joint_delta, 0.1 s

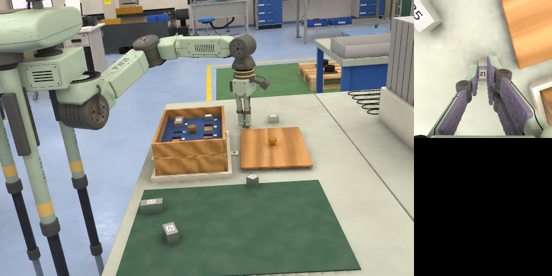R joints -68 107 86 97 72 91 -6, 715 150 879, 0 0 -100, -42 -91 0, 11. Torso joints 578. Base. Camera 654 -1160 1357, -5 92 -38, 100 3 -8

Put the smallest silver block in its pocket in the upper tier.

R501516482486482519506495 B500500500
